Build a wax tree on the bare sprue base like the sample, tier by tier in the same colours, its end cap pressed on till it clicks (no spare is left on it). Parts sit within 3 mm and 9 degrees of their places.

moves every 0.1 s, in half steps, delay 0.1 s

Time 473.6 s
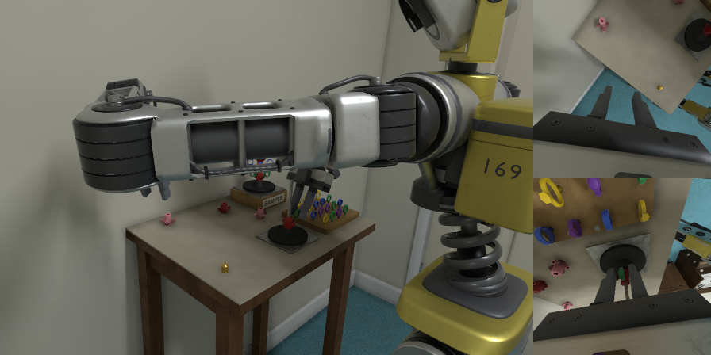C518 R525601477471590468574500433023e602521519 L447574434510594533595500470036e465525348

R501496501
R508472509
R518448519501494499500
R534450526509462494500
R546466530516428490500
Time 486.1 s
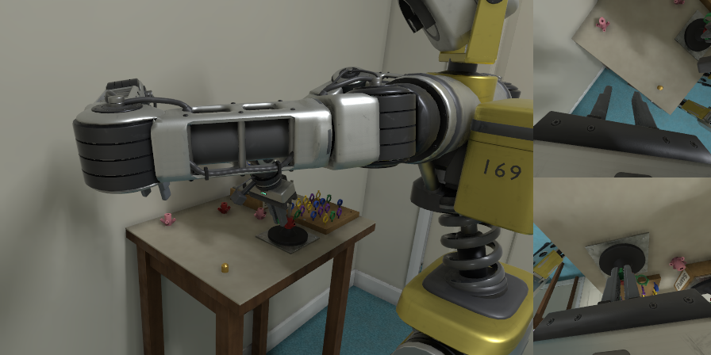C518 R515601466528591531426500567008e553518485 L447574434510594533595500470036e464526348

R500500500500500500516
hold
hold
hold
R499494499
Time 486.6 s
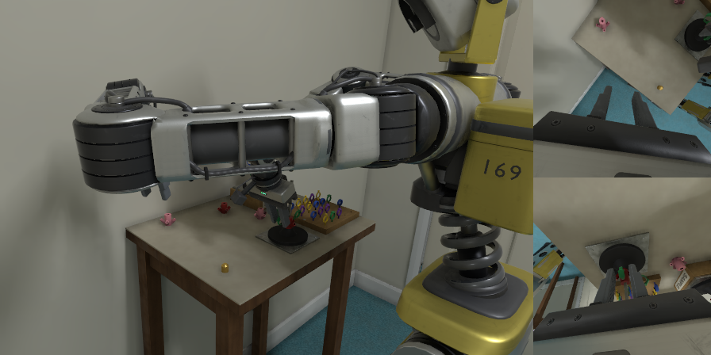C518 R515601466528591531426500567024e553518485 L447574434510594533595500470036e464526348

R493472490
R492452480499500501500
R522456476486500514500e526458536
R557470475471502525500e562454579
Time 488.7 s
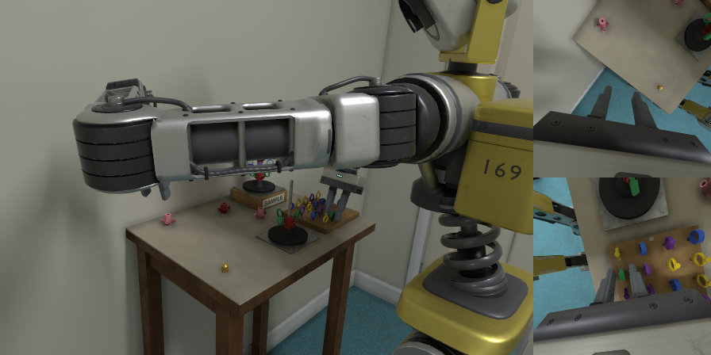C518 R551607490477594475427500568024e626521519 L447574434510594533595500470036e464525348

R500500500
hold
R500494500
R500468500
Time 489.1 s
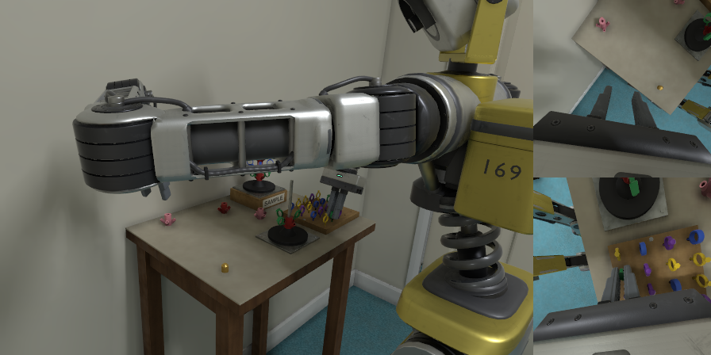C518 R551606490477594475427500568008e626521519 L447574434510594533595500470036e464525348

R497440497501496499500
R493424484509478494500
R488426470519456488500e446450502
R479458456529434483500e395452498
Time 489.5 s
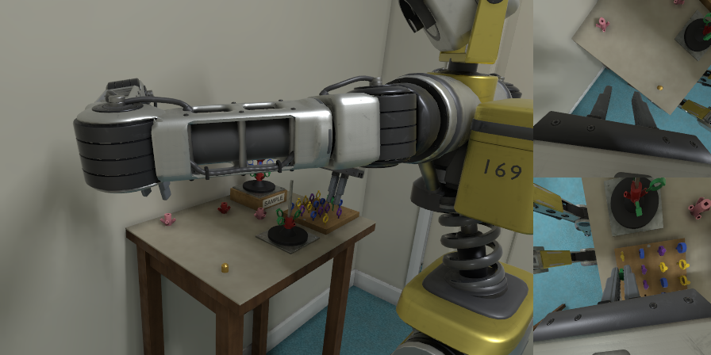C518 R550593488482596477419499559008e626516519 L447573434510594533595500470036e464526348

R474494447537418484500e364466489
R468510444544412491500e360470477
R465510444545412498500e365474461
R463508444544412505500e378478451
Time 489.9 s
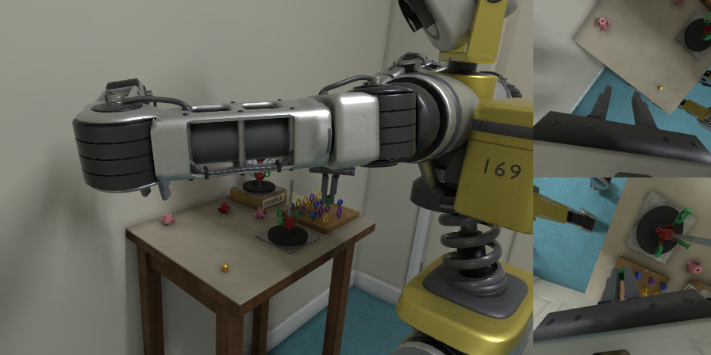C518 R544591476499600502400499500008e600508517 L447574434510594533595500470036e464525348

R456508443542412512500e391482445
R451510444539414520500e408490442
R451512450532422522500e429498449
R456524478518450516500e459510473
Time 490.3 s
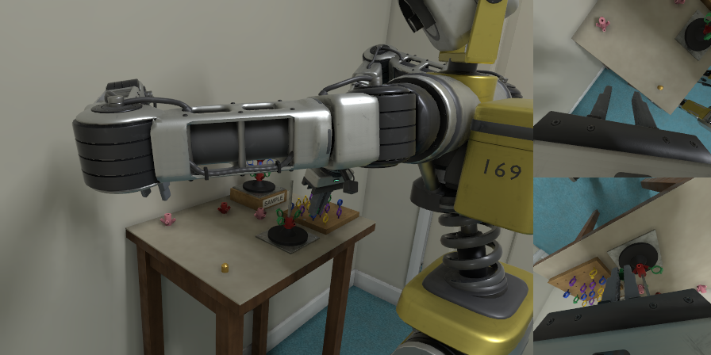C518 R534593464478594528421500438008e575504506 L447574434510594533595500470036e465526348

R466532505507480507500
R481522512
R494508506499498501500
R500500500
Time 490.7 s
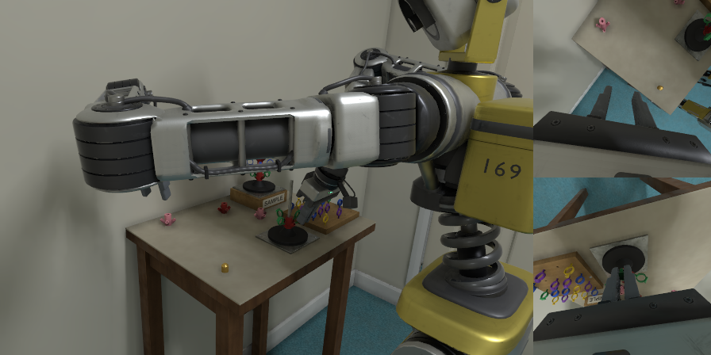C518 R528598464469591529432500427008e569506502 L447574434510594533595500470036e465525348

hold
R500500500500502500500
hold
R499502501
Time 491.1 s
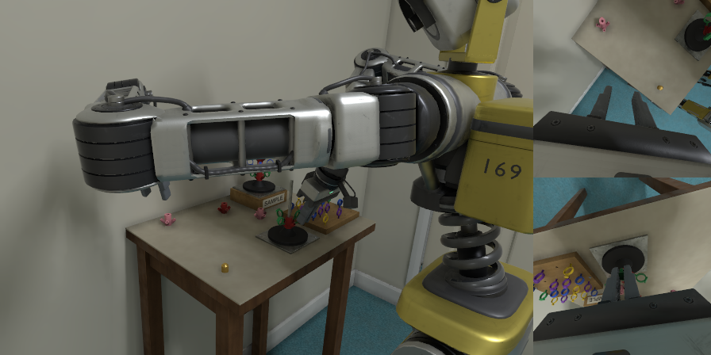C518 R528598464469591529432500426008e569507502 L447574434510594533595500470036e465525348

R494504503501502499500
R493506504
R494508506501498499500
R496508507
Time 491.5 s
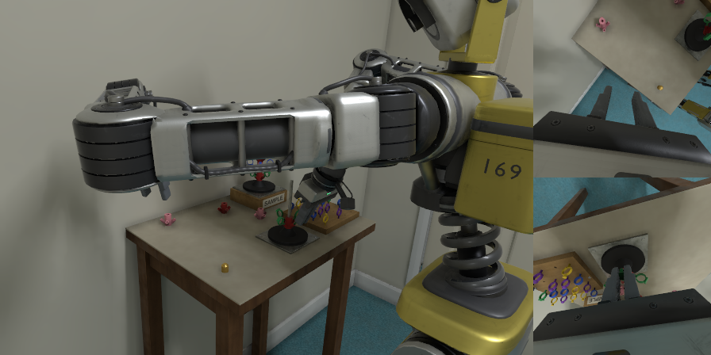C518 R527599465470591529432501427008e569507502 L447574434510594533595500470036e465525348

R496508507500496500500
R497506506500496500500
hold
hold
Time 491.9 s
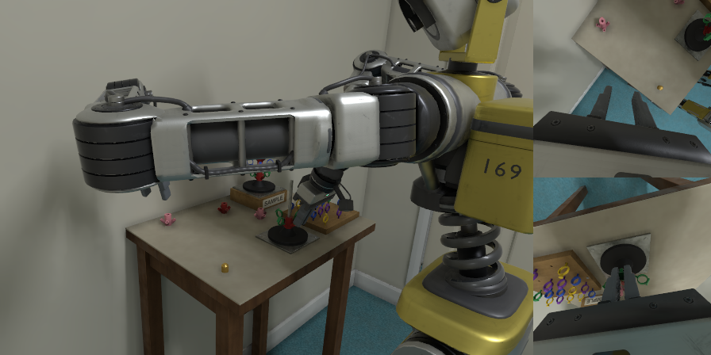C518 R526601466469591529434501425008e569508502 L447574434510594533595500470036e465525348

R500500500501500501515
hold
hold
hold
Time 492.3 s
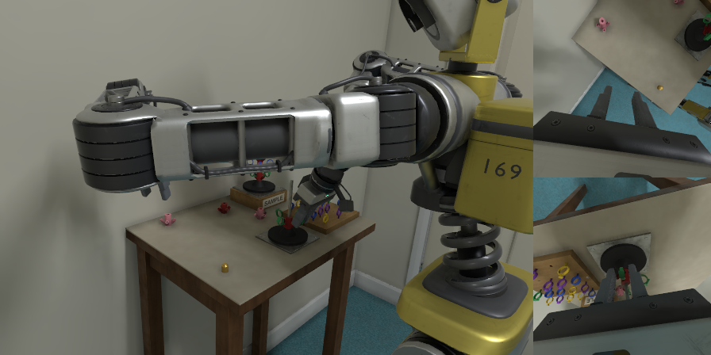C518 R526601466469590530434502425023e569508502 L447574434510594533595500470036e465525348

L500500500500500500504
R504486496 L510502513
R511462489497500500500 L526508533500498500500
R524450507490518496500 L546516556500496500500
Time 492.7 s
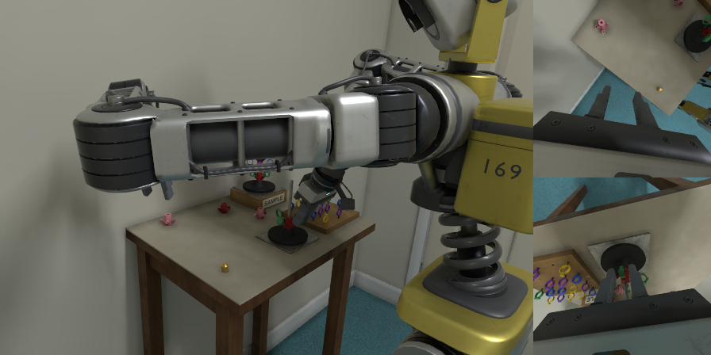C518 R527598465469590529434501425023e569507502 L449574436510594533595500470040e464525349

R540456542482544487500 L564520577500496500500
R546472573473566481500 L572522592500494500500e489508575
R542490590466578480500 L575522594500494500500e492504583
R538500597462582484500 L574522593500494500500
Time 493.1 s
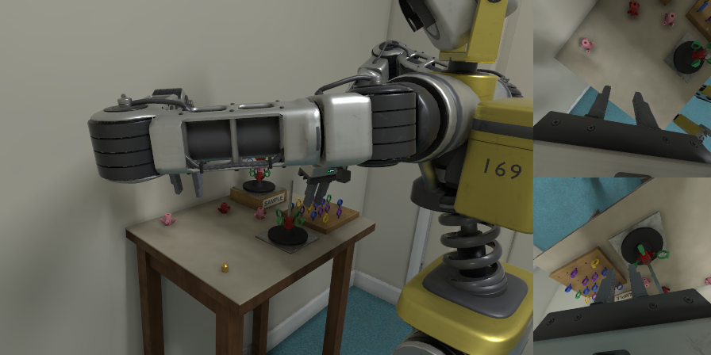C518 R535590476488597522411499455023e581501509 L463578454509594533597500474040e462528361

R537502595459584489500 L575522592500494500500
R534502595459584498500e607526533 L576522593501494499500
R531502595459582504500e609528523 L575524592501494499500
R527502594460582511500e604534513 L575524592500496500500
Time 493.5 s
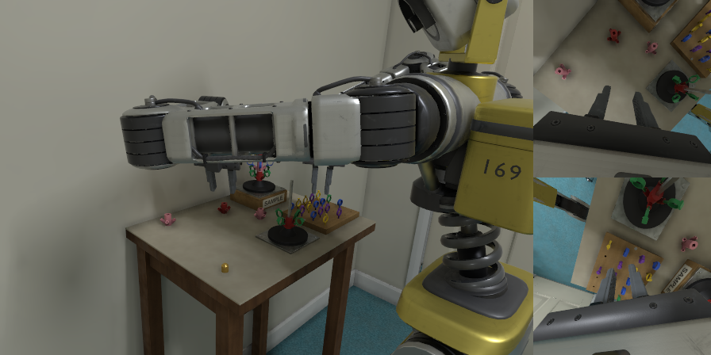C518 R543590497498600494402499518023e605507518 L480584474508594533598499478040e463530382

R523506595463582516500e599538504 L574522593501496501500
R516528577473564515500e569538500 L571526590501494501500
R511562543486536508500e525538500 L568536584500494500500
R503574517496514504500e494534503 L553544563500496500500
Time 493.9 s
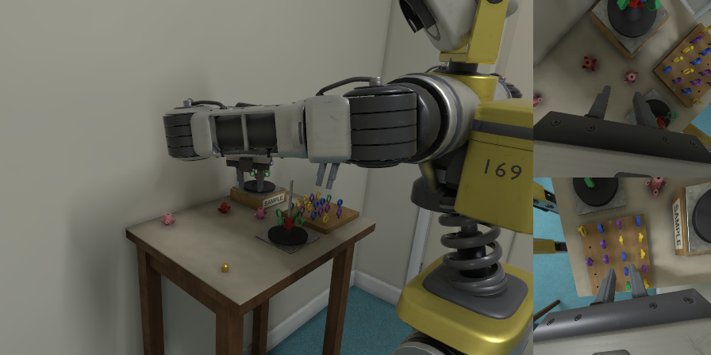C518 R548595515479595475424500565023e625515519 L497589494506594533598500482040e472533404

R499564504e487526504 L528546534
R499540499e487516501 L510534513
R500516497500500500500 L501516504
hold
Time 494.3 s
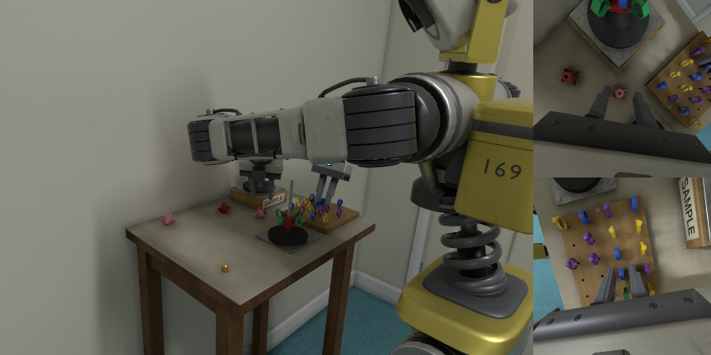C518 R548607516477594475427500568023e624521520 L502598501506594533599500483040e480537414

hold
hold
hold
L497522497
L496544496
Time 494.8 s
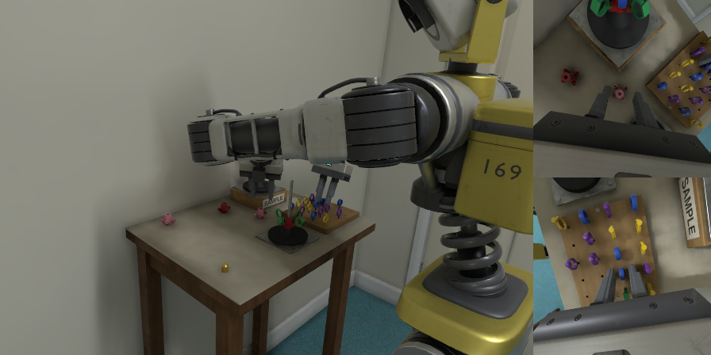C518 R548607516477594475427500568023e624521520 L502598501506594534599500483040e480538414

L497550497
L500542500
L501526499
L500508500
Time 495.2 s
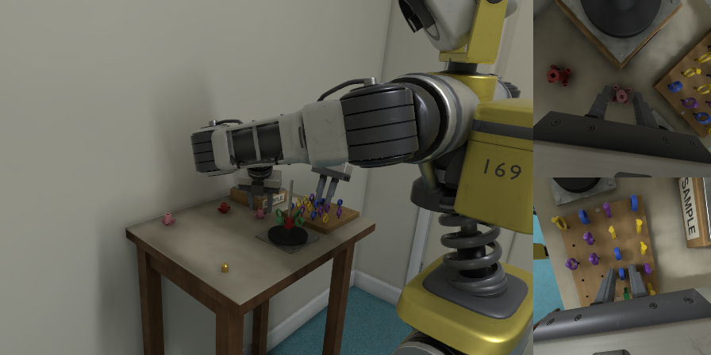C518 R548607516477594475427500568023e624521520 L502608501506594533599500483040e481542414

hold
hold
L500500500501500499474
hold
hold
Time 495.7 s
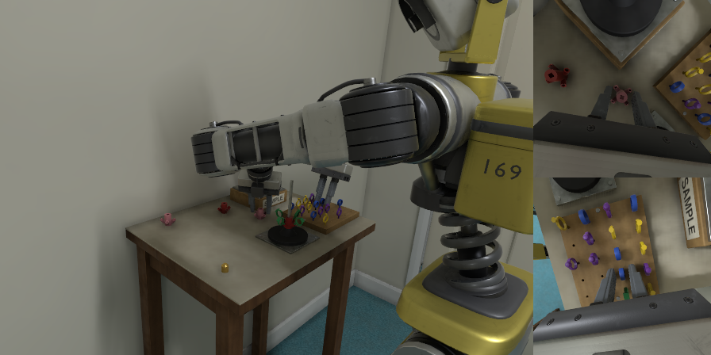C518 R548607516477594475427500568023e624521520 L502609501506594534599500483020e481543413

hold
L500496500
L500476500
L500450497
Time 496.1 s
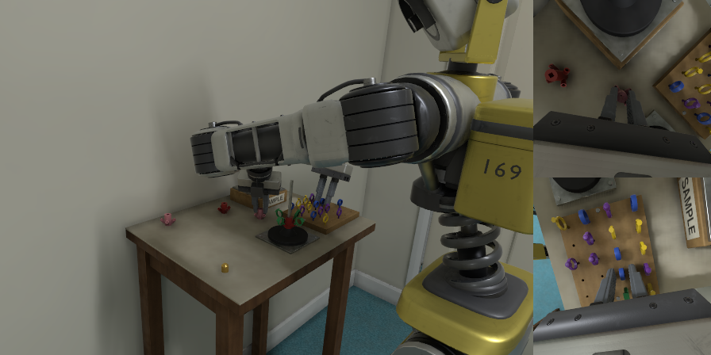C518 R548607516477594475427500568023e624521520 L502608501506594534599500483017e481543413

L506422489500506500500
L513404476500512500500
L523402455499522501500
L533410440500532500500
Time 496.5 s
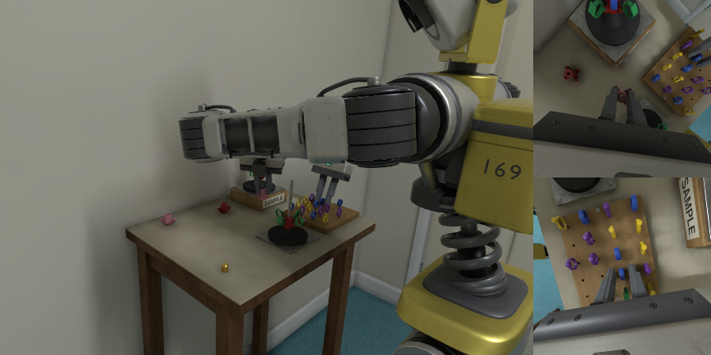C518 R548607516477594475427500568023e624521520 L504590497508594534597500477017e477535411

L539420428499540499500
L541424421499542499500
L542428420500542500500
L541440424499540501500
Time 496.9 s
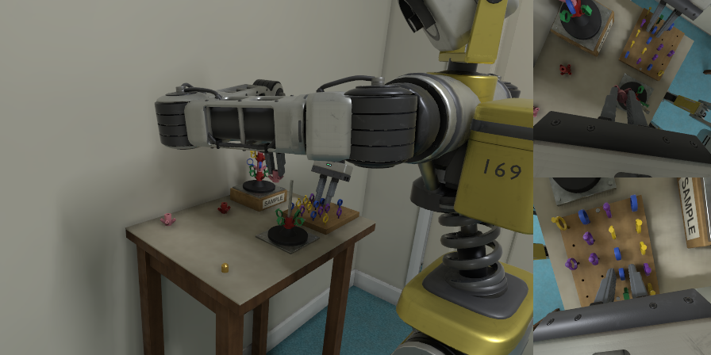C518 R548607516477594475427500568023e624521520 L512572480517594530586500450017e470527402

L532470441497532500500
L522496462499522499500
L510506482499512499500
hold
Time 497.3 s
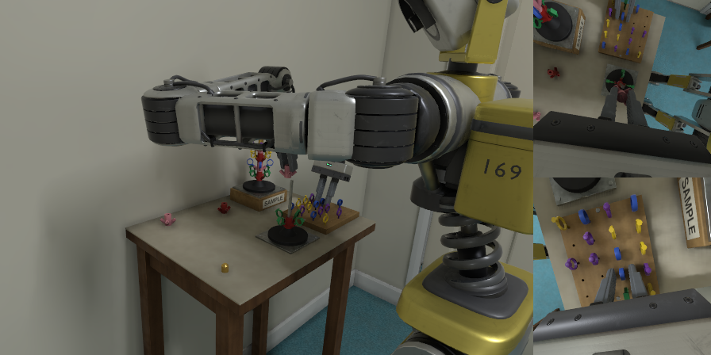C518 R548607516477594475427500568023e624521520 L518566469523594526574500433017e467524395

L500502500
hold
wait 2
L511504511
L518508521
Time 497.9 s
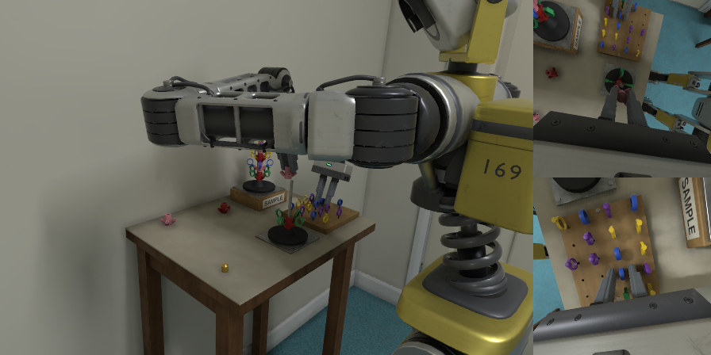C518 R548607516477594475427500568023e624521520 L518567469523594525574500432017e467525395

L512510516
L504508504
L500508500
L500508500
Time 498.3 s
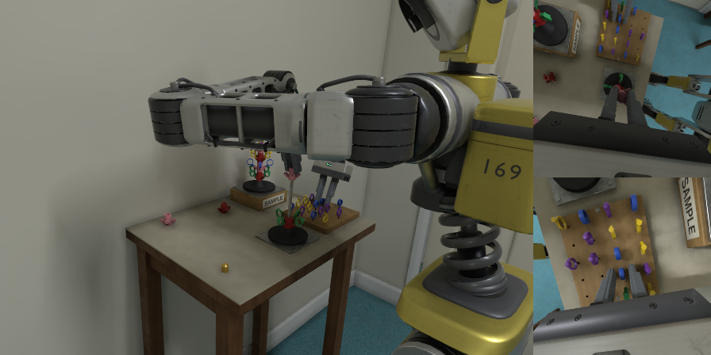C518 R548607516477594475427500568023e624521520 L521568472523594525574500432017e468525399

L500508500
L500506500
L500504500
hold
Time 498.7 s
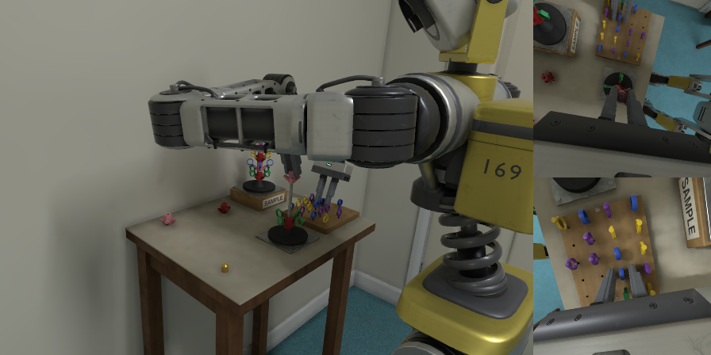C518 R548607516477594475427500568023e624521520 L521570472523594525574500432017e468526399

hold
hold
L500528500
L500558500
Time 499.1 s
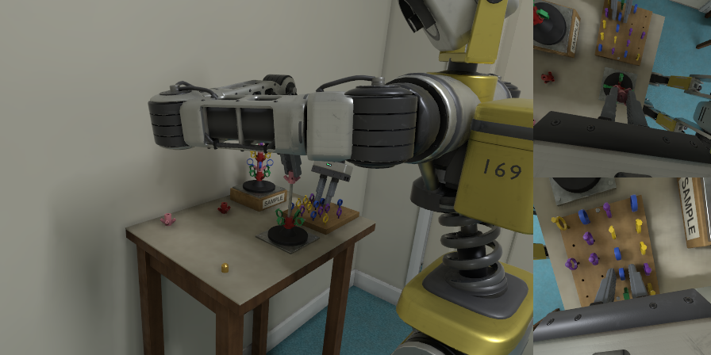C518 R548607516477594475427500568023e624521520 L521571472523594525574500432017e468527399

L499582499
L500590500
L500576500
L500550500
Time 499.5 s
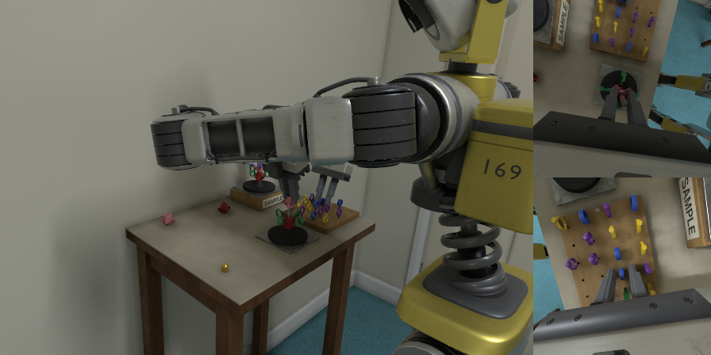C518 R548607516477594475427500568023e624521520 L521589472523594525574500432017e469535398

L500524500
hold
L500500500
hold
R500500500500500500484 L500500500500500500519
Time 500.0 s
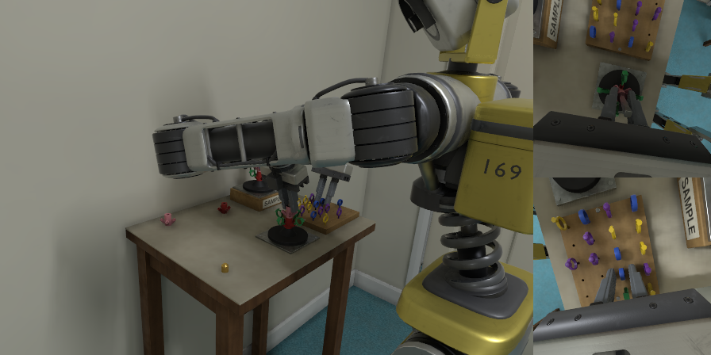C518 R548607516477594475427500568023e624521520 L521594472523594525574500432017e470538397

hold
hold
R500500500500500500497
R500494500 L497496497
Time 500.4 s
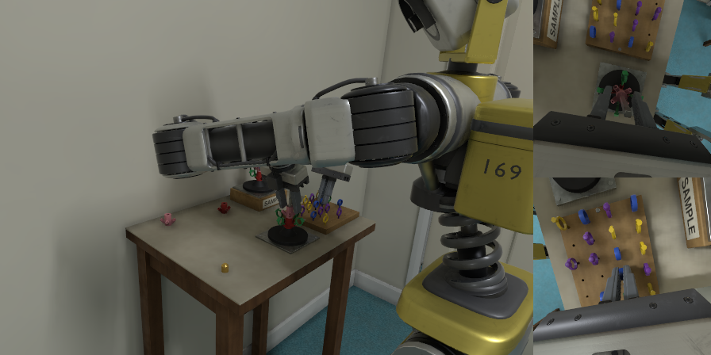C518 R548607516477594475427500568006e624521520 L521594472523594525574500432036e470538397

R500470500 L487474487
R497442500501504499507 L471452473500498500500
R490420493506520494500 L441446457500492500500
R482416487509540489500e499444496 L413452445500488500500
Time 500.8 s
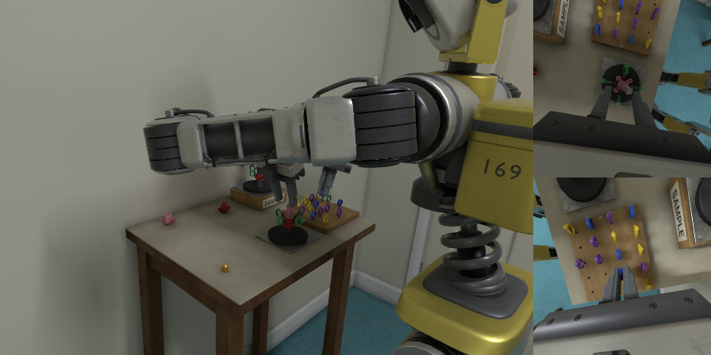C518 R548598516477594477429500571007e626518519 L516587468523594525574500433036e468536393

R475446480512558483500 L402466445500484500500
R471480476512572478500 L399480450500482500500e486478414
R468498473509582475500 L395486452500482500500e493480415
R467498468506590472500 L386486446500480500500e498484412
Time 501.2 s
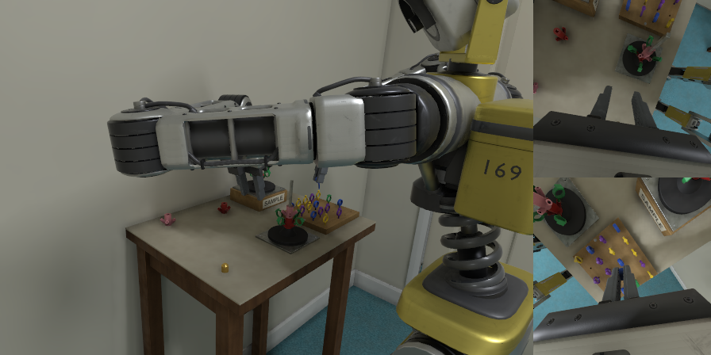C518 R542588511484598494469500595007e620507519 L494580456519594529582500443036e462530374

R467496463500594469500 L382486442500478500500e504486421
R465496461495596469500 L381484443500478500500e508488431
R465496458491596470500 L382482444500478500500e509484441
R464496454485594473500 L383486443499478501500e509486452
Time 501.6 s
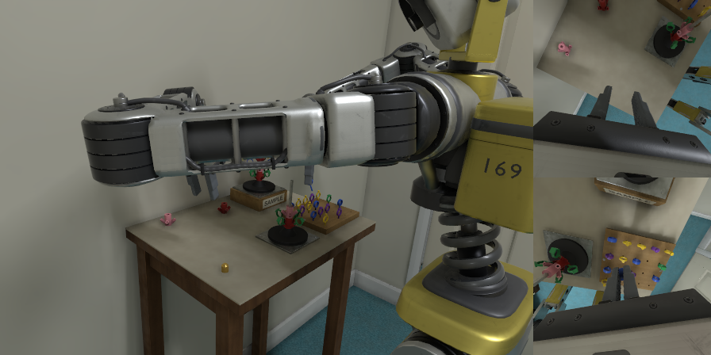C518 R534587503506600497539500592007e598501515 L468576444515594532590500457036e463527356

R463494453481592477500 L400486452499482501500
R460494453476594481500 L427488465500486500500
R458496448472594485500e479522495 L456494478500492500500
R456500446470590490500e492520500
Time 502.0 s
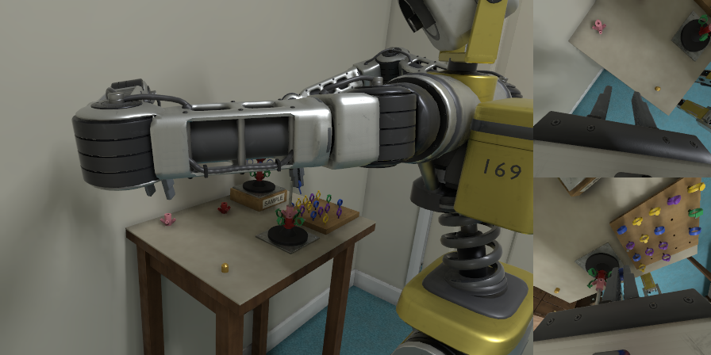C518 R526586493513596473590500544007e586505512 L448573435511594533595500469036e464525348

R465510450477568494500 L497500500
R484526454490534498500
R496526467497510500500
R500512486
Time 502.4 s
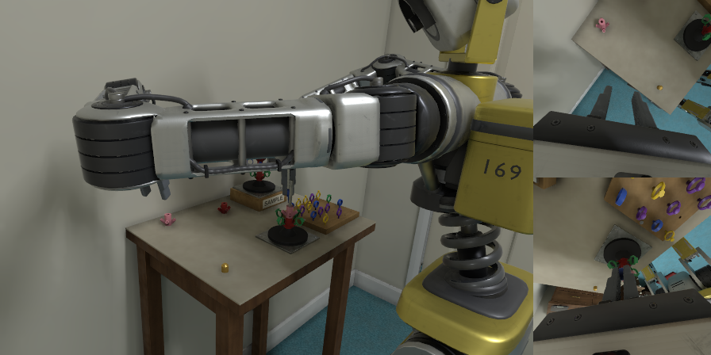C518 R519589482502591458600500505007e584509512 L447573434511594533595500469036e465525348

R501502499500500500500
hold
hold
R500502500
R501504496
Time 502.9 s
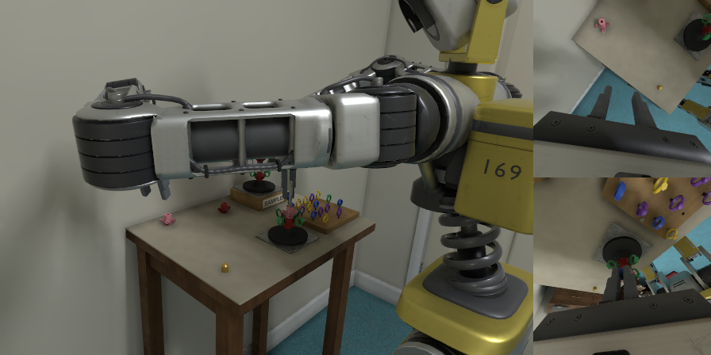C518 R520590481502591458600500504007e583510512 L447573434511594533595500469036e465525348

R502508493
R500508492
R502508490
R502508490
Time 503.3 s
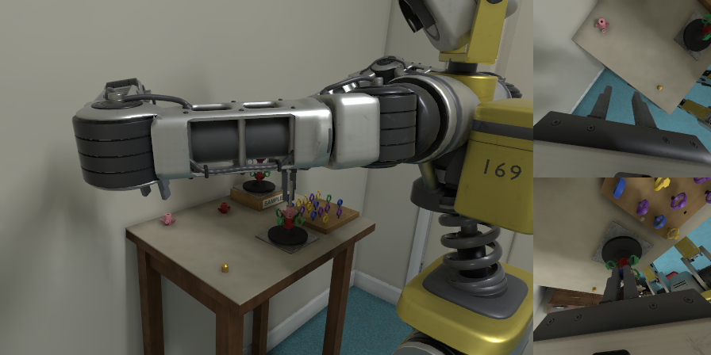C518 R520592480502591458600500504007e583510512 L447573434511594533595500469036e465525348

R500506494 L500500500500498500500
hold
hold
R500500500500498500517
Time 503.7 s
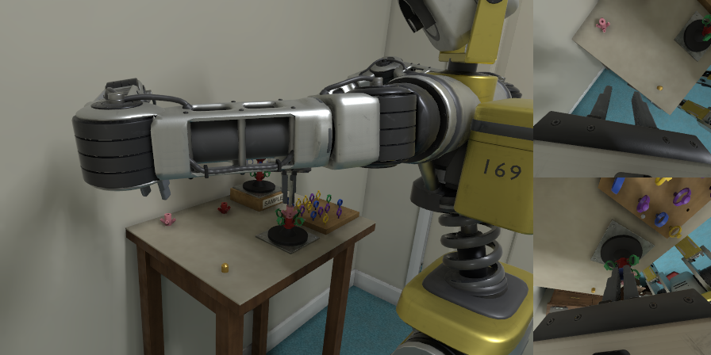C518 R520593479502591458600500504007e583511512 L447573434510594533595500470036e465525348

hold
hold
R498482507
R500456520
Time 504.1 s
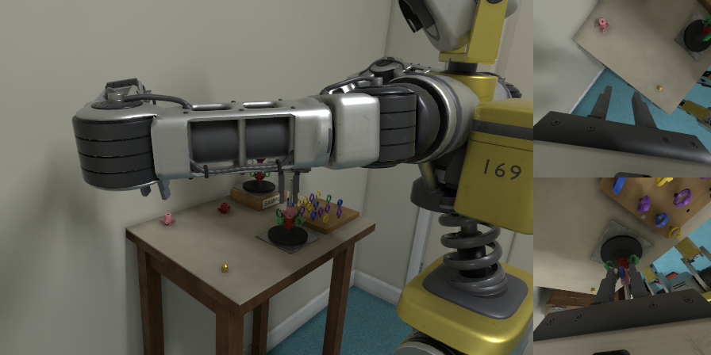C518 R520593479502591458600500505024e582511511 L447573434510594533595500470036e465525348

R509450536507476502500e510468499
R525466548518440505500e499468493
R533486551527416510500e500472494
R537504550528406515500e510476499
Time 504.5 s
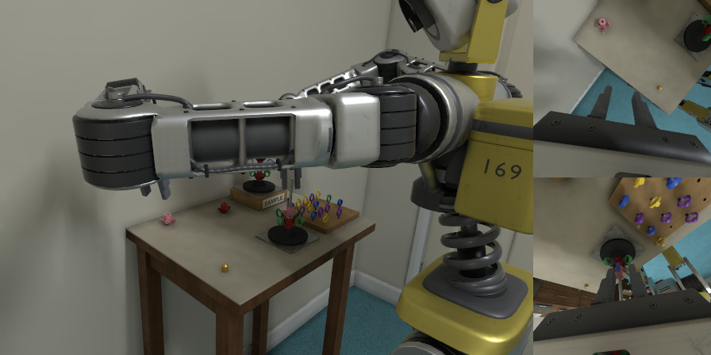C518 R522584486509593465596501526024e584505511 L447573434510594533595500470036e465525348

R536512549527404519500
R532512544524404524500
R529512541517402529500
R528512540512402530500e570500524
